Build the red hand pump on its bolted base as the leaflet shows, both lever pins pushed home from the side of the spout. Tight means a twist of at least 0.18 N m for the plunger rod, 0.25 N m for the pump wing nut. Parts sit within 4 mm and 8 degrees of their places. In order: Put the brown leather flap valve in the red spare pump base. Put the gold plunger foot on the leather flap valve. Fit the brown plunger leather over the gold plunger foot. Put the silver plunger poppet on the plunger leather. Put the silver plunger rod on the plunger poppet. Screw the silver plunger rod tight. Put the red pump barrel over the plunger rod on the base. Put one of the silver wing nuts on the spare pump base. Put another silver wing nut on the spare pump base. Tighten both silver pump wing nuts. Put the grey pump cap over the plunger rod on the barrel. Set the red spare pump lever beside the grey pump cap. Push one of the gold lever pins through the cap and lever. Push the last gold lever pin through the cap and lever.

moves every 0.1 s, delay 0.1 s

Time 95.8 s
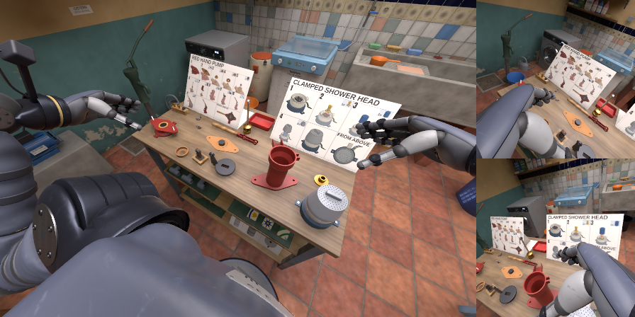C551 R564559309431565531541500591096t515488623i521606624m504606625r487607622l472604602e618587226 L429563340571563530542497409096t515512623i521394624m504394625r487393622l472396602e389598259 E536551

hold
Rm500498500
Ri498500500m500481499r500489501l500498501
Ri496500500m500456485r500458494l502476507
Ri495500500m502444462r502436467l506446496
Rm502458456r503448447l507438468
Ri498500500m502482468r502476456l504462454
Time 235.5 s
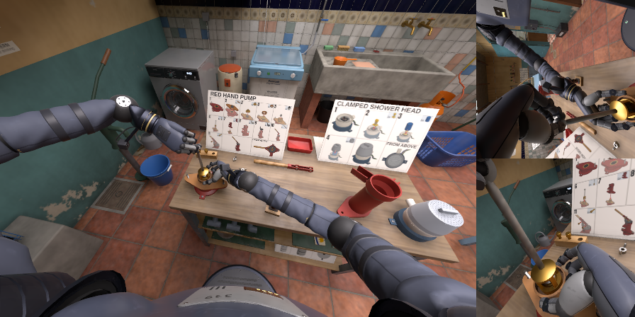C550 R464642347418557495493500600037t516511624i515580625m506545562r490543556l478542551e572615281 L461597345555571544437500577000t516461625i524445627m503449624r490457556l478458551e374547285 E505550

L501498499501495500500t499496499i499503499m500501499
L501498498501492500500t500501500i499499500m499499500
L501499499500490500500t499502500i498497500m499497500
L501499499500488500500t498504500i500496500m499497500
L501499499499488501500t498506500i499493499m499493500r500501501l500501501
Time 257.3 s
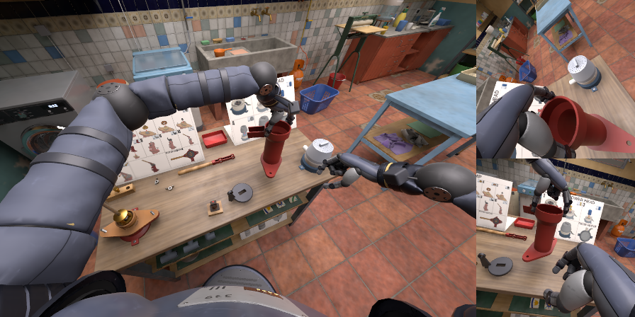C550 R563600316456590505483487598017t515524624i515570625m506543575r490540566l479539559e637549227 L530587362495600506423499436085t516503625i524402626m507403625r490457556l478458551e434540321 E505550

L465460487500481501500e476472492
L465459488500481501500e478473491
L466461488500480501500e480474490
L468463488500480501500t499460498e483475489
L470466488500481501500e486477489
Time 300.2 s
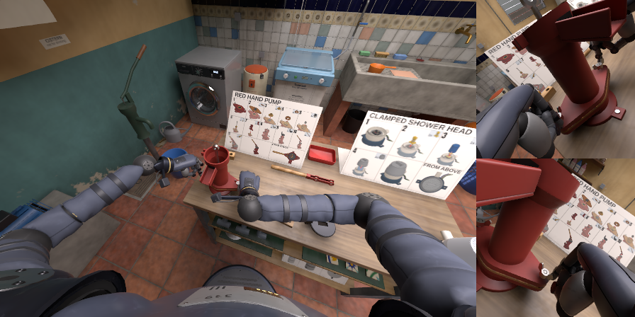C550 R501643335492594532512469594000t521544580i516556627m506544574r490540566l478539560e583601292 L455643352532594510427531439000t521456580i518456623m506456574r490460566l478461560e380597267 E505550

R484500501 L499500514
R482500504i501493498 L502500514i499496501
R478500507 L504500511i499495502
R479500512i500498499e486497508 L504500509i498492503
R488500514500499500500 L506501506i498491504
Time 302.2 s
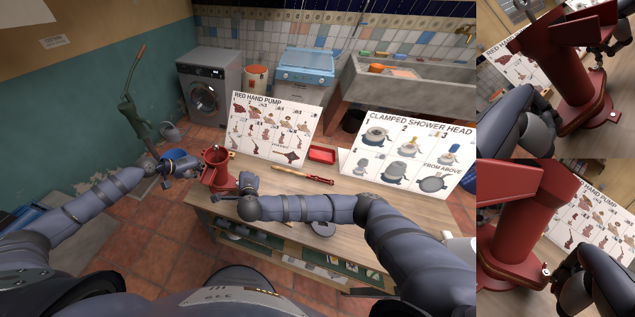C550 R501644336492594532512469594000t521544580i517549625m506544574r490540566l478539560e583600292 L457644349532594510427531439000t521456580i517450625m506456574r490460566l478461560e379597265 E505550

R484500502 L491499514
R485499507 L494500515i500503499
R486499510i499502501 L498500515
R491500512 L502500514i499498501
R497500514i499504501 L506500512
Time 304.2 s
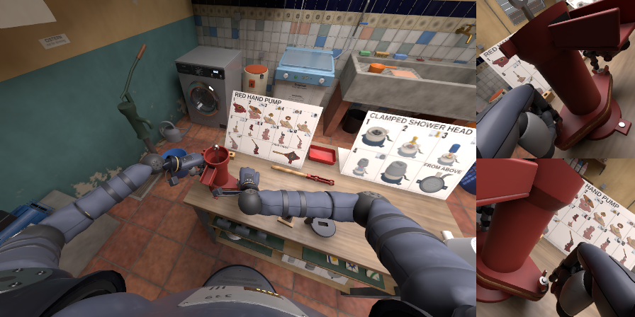C550 R503644340492594532512469594000t521544580i517551625m506544574r490540566l478539560e584600292 L462644351532594511427531439000t521456580i516447626m506456574r490460566l478461560e383600269 E505550

R498500488 L491501491e491492493
R494500490i500499500 L489501495i500501500
R490500493e491501503 L488500499i500502499
R487500496 L487500504i500503499
R487500500 L488500509i501506498
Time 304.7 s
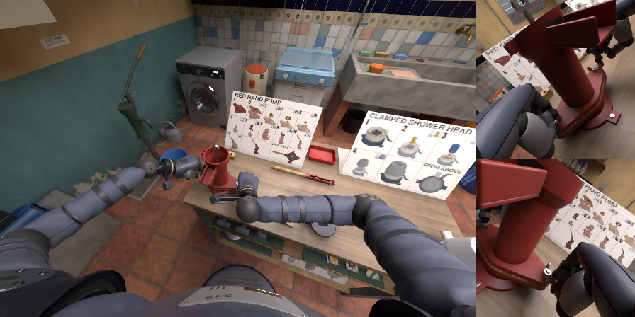C550 R500644335492594532512469594000t521544580i517548625m506544574r490540566l478539560e582601292 L457644349532594510427531439000t521456580i516447626m506456574r490460566l478461560e379597266 E505550

R485500503 L488501514
R484500508 L488501518i500504499
R485500512 L493501518500499500500i499498501
R492501514 L499501517i499498501
R499500514 L506500513
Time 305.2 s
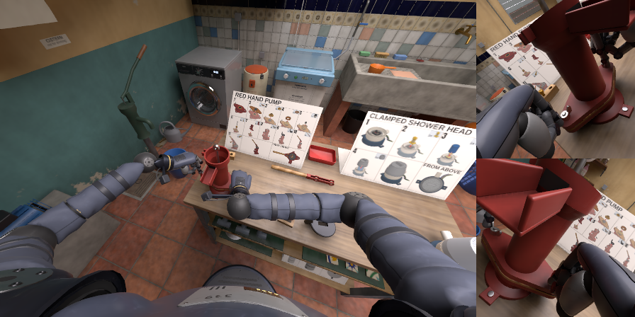C550 R494644339492594532511469594000t521544580i518545624m506544574r490540566l478539560e577602293 L455644355532594510427531439000t521456580i518455624m506456574r490460566l478461560e382598269 E505550

R505500512 L511499509i499497501
R508500510i499504501e506494503 L512499505i499495501
R511500507 L513500501
R513500504i499504501 L513500497i499495501
R515500500 L511500492i499496501
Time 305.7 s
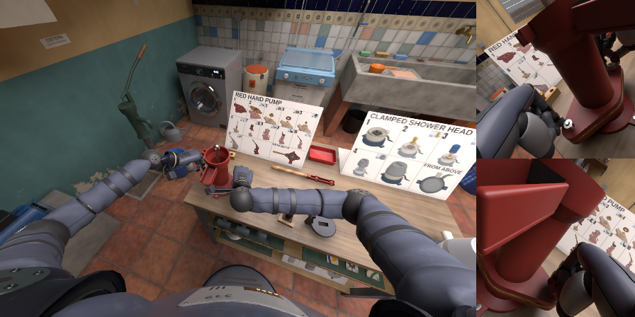C550 R498644343492594532511469594000t521544580i518545623m506544574r490540566l478539560e580600294 L460644357532594510428531439000t521456580i518456623m506456574r490460566l478461560e385600272 E505550

R516500495 L510500488i499495501
R514500491i499505502 L508500485i499495502
R512501489i499505502 L504500484i499494502
R506500486i499505502 L499500484i499495501
R501500486i500502500 L494500487i499499500
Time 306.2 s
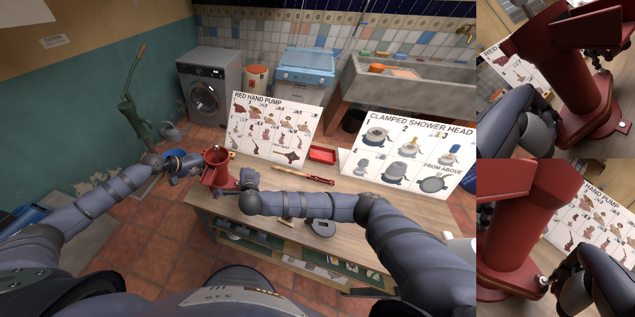C550 R503644339492594532512469594000t521544580i516553626m506544574r490540566l478539560e585600291 L462644351532594510428531439000t521456580i516447626m506456574r490460566l478461560e382599268 E505550

R496500488i500499500e498502500 L491501491
R492500490e494502502 L489501495
R488500493i500498499e489503503 L487500500i500502499
R485500496i501497499 L486500504
R484500501i501496499 L487500508i500502499
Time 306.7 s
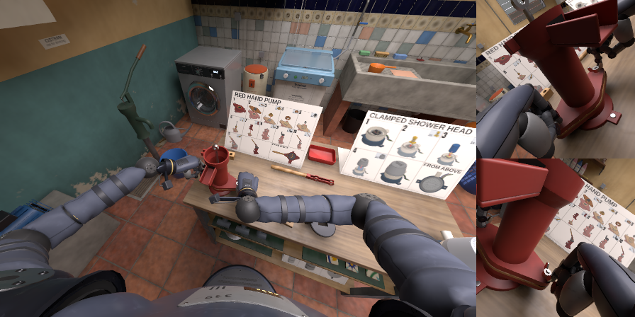C550 R500644335492594532512469594000t521544580i517551625m506544574r490540566l478539560e582601291 L457644349532594510427531439000t521456580i517450625m506456574r490460566l478461560e379597266 E505550

R481499505 L489500512
R485500510 L492501515
R489500512i500501500 L495501517
R495500514i499502501 L501500516i499497501
R502500514 L507499513i499497501
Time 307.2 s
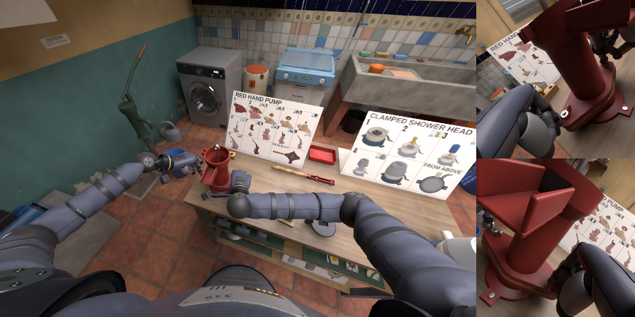C550 R494644339492594532511469594000t521544580i518544623m506544574r490540566l478539560e576602293 L455644355532594510427531439000t521456580i518456623m506456574r490460566l478461560e382598269 E505550

R505500511i499503501 L511499509i499497501
R507500509 L512500505
R507500506i499504501e506495502 L513500500i499496501
R507500503i499505502 L512500496i499496502
R507500501i499505502 L511500492
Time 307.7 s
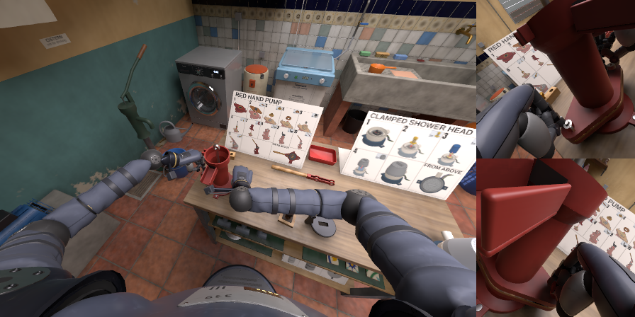C550 R496644343492594532511469594000t521544580i518544623m506544574r490540566l478539560e578601294 L459644357532594510427531439000t521456580i518456623m506456574r490460566l478461560e385599272 E505550

R507500500i499505502 L510500488i499495502
R507500500 L509500487i499494502e495496496
R507500499 L506500489i499495501e496496497
L503500492
R503501499 L499500494i500503499
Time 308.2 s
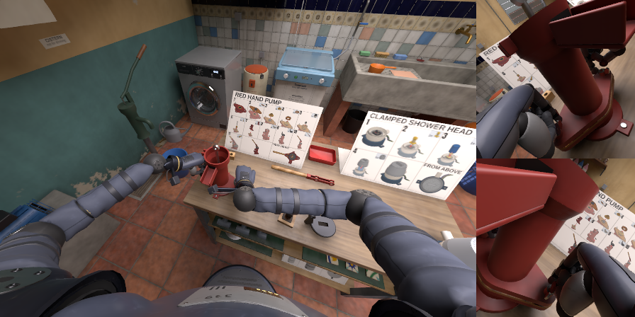C550 R499644343492594532512469594000t521544580i517548625m506544574r490540566l478539560e581600293 L463644352532594510428531439000t521456580i516445626m506456574r490460566l478461560e383599270 E505550

Ri499502501 L496500495
L495500496i501506499
Ri499502501 L495500497i501508498
L494500497i501511497
Ri500501500 L494501497
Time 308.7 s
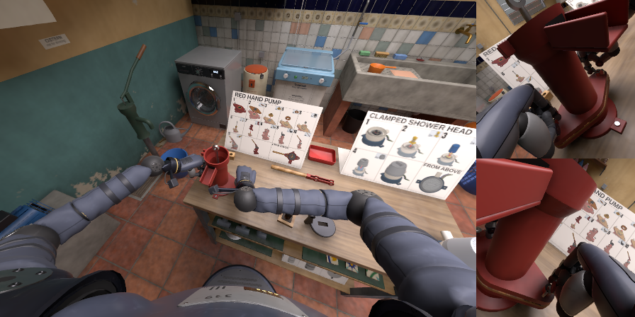C550 R499644343492594532512469594000t521544580i517550625m506544574r490540566l478539560e580600293 L462644350532594510427531439000t521456580i516441627m506456574r490460566l478461560e381598269 E505550

L494501498i502514496
R499499500i499503501 Li502516496
Ri499504501 Li503517495
Li503517495
Ri501495498 Li502515495
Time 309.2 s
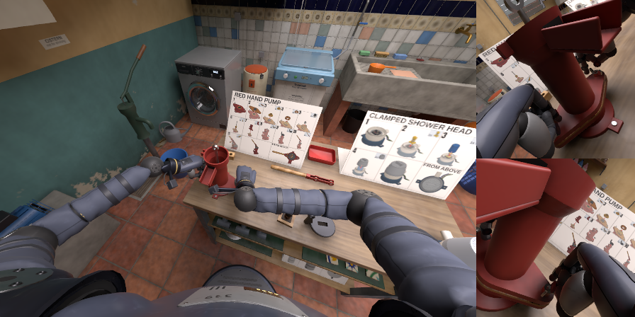C550 R499644343491594532512469594000t521544580i516553626m506544574r490540566l478539560e580600293 L462644349532594510427531439000t521456580i517448626m506456574r490460566l478461560e380598268 E505550

Li502513495
Ri501496499 Li502513495
Ri500498499 Li502513495
R499500499
R503500498 Li500505498
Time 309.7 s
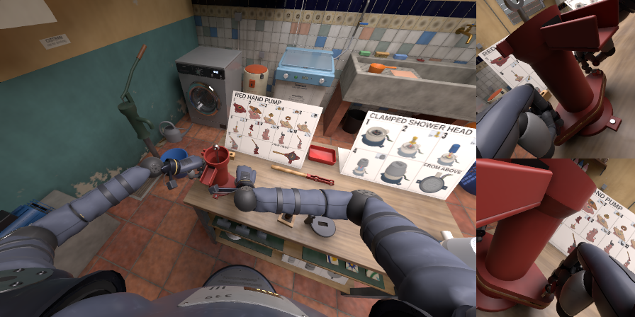C550 R499644343492594532512469594000t521544580i517548624m506544574r490540566l478539560e580600293 L462645349532594510427531439000t521456580i518455624m506456574r490460566l478461560e381598268 E505550

R507500497i500498500
R508500495
R508500492i500497499 L494498502i500504498
R505501490
R503501490 L494498503i500504498
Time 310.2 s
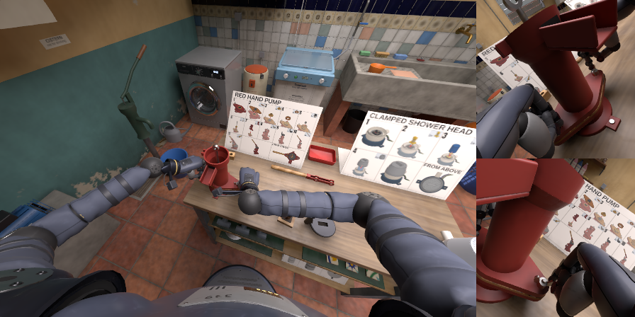C550 R502644340491594532512469594000t521544580i517548625m506544574r490540566l478539560e584600292 L462645349532594509427531439000t521456580i518454624m506456574r490460566l478461560e381598268 E505550

R500500490 Li501505498
R497500490
R494500491
R492499493e494501503 Li500503499
R491499495e493500504
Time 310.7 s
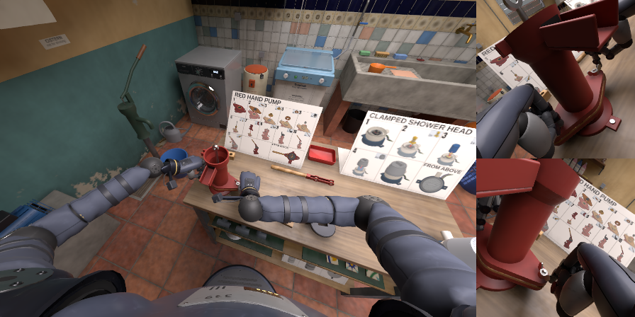C550 R502644336492594532512469594000t521544580i517549625m506544574r490540566l478539560e584601290 L461645349532594509427531439000t521456580i518455624m506456574r490460566l478461560e380598268 E505550

R491499498
R491500499 Li500502499
R491499499 Li500501500
R490499499
R490499500
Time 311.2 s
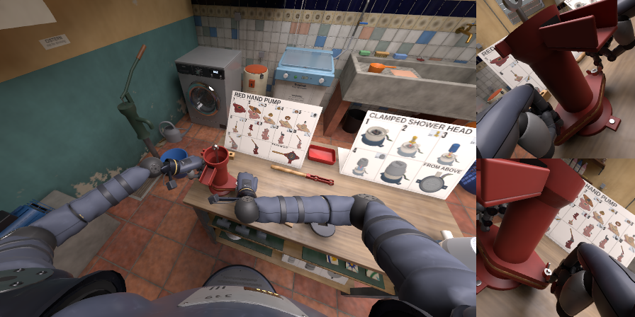C550 R500644335492594532512469594000t521544580i517549625m506544574r490540566l478539560e581602291 L461644349532594510427531439000t521456580i518455624m506456574r490460566l478461560e380598268 E505550

R491499500 Li499500500
R491499500i501496498 Li499500500
Li499499500
Ri501496498
Ri501495498 Li499499500
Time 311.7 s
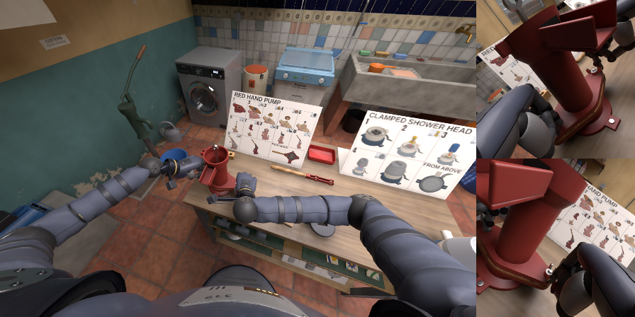C550 R499644335492594532512469594000t521544580i517549624m506544574r490540566l478539560e580602291 L461645349532594510427531439000t521456580i517454624m506456574r490460566l478461560e380598268 E505550

Ri501494498
L494498503i499498501
Ri501491497 L491498502
Ri502490496 L486498500
Ri502489496 L483498503i499499500
